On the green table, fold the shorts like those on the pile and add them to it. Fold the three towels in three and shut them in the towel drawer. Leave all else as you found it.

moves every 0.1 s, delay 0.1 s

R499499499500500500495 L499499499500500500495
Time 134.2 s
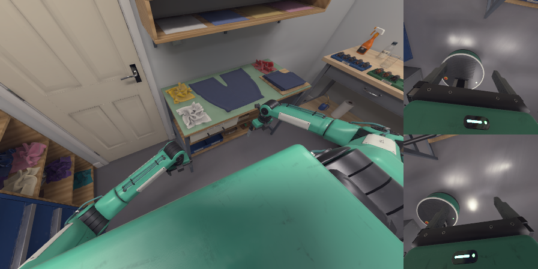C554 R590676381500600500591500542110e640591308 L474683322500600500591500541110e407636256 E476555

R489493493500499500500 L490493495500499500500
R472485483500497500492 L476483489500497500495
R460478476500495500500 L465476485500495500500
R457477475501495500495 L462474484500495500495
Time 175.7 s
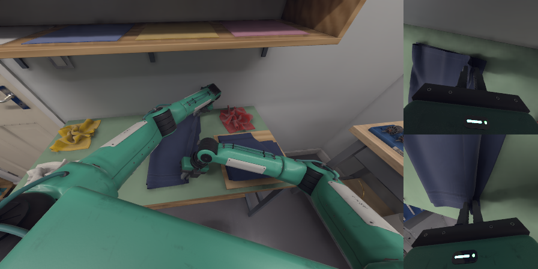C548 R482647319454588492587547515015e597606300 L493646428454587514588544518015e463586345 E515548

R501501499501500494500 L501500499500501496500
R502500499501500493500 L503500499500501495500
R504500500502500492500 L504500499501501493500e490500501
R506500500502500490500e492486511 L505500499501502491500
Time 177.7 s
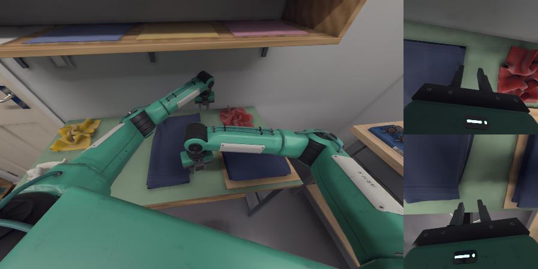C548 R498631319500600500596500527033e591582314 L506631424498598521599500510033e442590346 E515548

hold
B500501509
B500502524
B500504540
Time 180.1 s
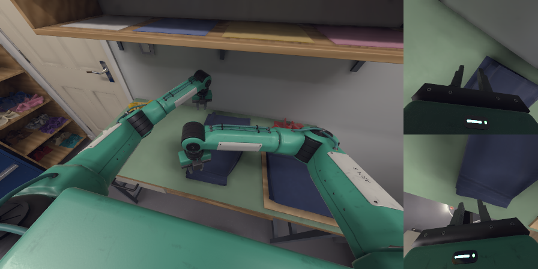C549 R495631318500600500595500531033e587582317 L498631424497598521599500514033e437590343 E513549

E456512
hold
hold
hold
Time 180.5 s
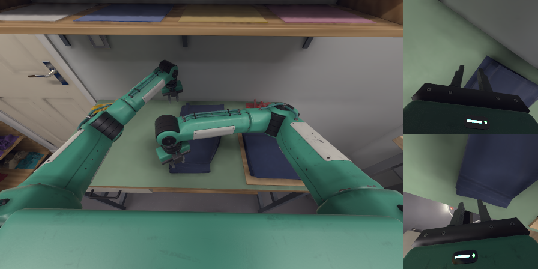C552 R477630316500600500586500550033e568581334 L459630419493598520594500535033e416589328 E501552

hold
hold
hold
R505500499501496500500 L502500485500507501500
R509502500501492500503 L503501471499515502503
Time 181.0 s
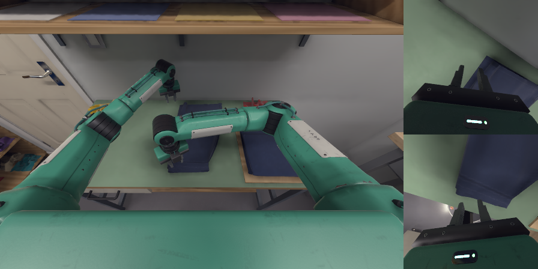C552 R476630315500600500586500552033e567581334 L457630418493598520594500535033e415589327 E500552

R511502500501490499500 L503502464499518503500
R511502500501490499500 L504502465499518502500
R512502500501490499500 L504503465498518502500
R512503500501490500500 L504503465498519503504
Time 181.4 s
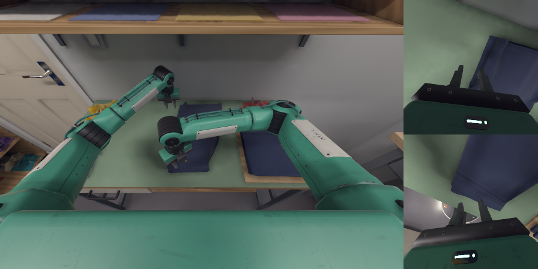C552 R481631316501600501577499563036e571581335 L458631404495598521600504509036e405594322 E500552

R511503500501490500500 L504503465498519503500
R511502499501490499500 L504502465498518502500e482503489
R511502499501490499500 L504502465498518502500e483501490
R511502500501490499503 L503502465498518503503
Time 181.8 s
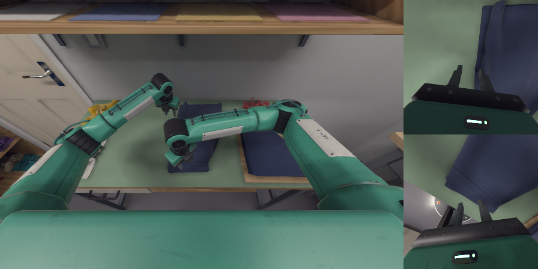C552 R485632316501600503567497574036e575580334 L460632390496598520598507482040e396596316 E500552

R511502500501489499500 L504503465498518503500
R511502500502489500500 L504503465498519502500
R511503500502490500500 L504502465499518502500
R511503500501491499500 L504502466499518503504
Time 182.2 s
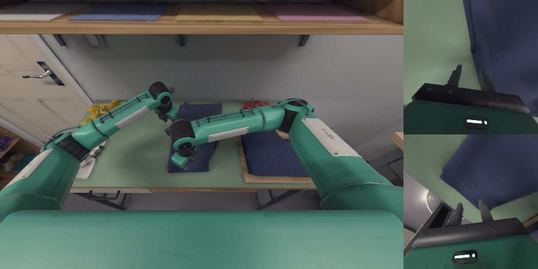C552 R490634317501600505554495584039e579578334 L461634375498598519589510456043e389597311 E500552

R511502499501490499500 L504502466498518503500
R512502500501490499500 L503502466498518502500
R511502500501490499500 L503502465498518502500
R511502500501490500503 L503502465498518503503
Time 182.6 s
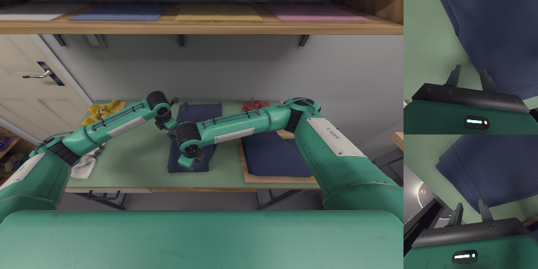C552 R494635317502600507541493591039e583577334 L462635361499598518574512434047e384598307 E500552

R511502500501490500500 L504503465498518503500
R511503500501490499500 L504503466499518502500e491496494
R511503500501490499500 L504502465499518502500e491497494
R511502500501490500500 L503502465498518503504e493499494
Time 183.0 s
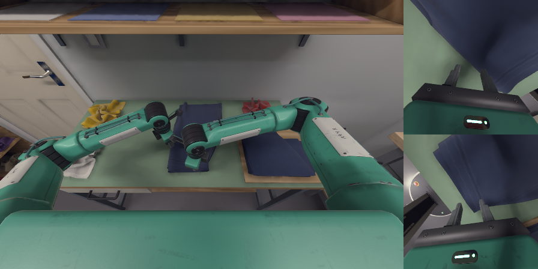C552 R499636317501600509527491596042e588576333 L464636346500599516553514416050e379597303 E500552

R511502500501490500500 L504502465498518503500e495500495
R511502500502490499500 L504502466499518503500
R511503499502490499500 L503503466499518502500
R510502499501490499503 L503502465498518502503
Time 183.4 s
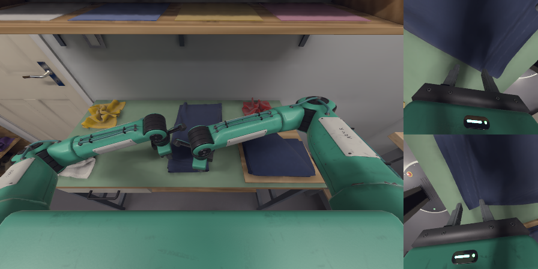C552 R503638318500599511512489599042e592575333 L465638332500599515528514405054e376597301 E500552

R510502500501490499500 L503502465498518503500
R510502500501491500500 L503502468498516503500
R507501500501494500500 L502501479499510501500
L502500492500504500500
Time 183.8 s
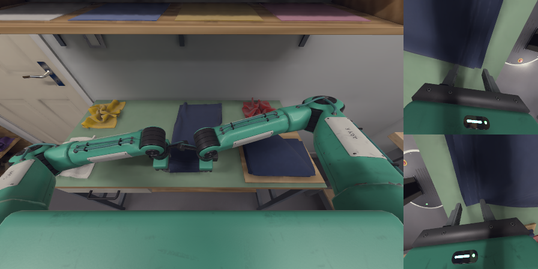C552 R507639318499599512499488599045e597574332 L466639318500599512504512401057e375597299 E500552

hold
R500500499
hold
hold
hold
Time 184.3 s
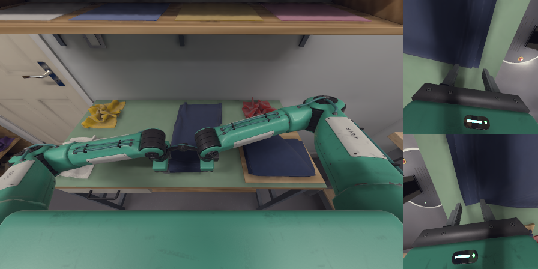C552 R507639318500599512498488599045e597574331 L466639318500599512502512401057e375597299 E500552

hold
hold
R500499499 L499500500
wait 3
R500506499e498501500 L502506499
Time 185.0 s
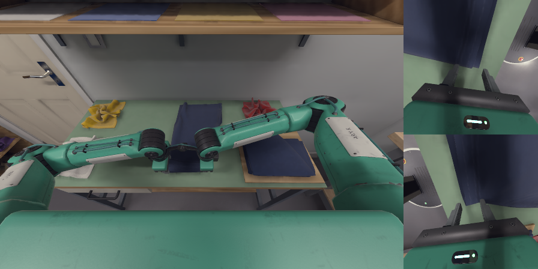C552 R507639318500599512498488599045e597574331 L466639318500599512502512401057e375597299 E500552

R499513498501500500500e497505500 L504513499501500500497
R499516498 L505516498
R500515498501500500500 L504514499501500500500
R500512498 L503511499
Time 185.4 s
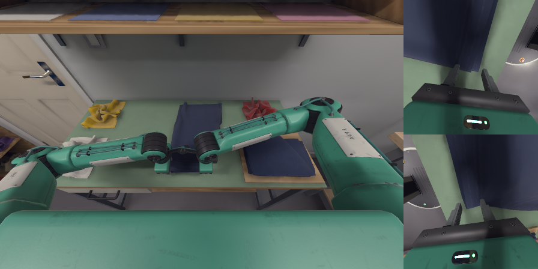C552 R507644318500599513498487599045e596575331 L467644318500599513502513401054e375599298 E500552

R500509498 L502509499
R500507499 L501507499
R501506500500500500495 L500506499501500500493
R501504500501500500500 L500503500
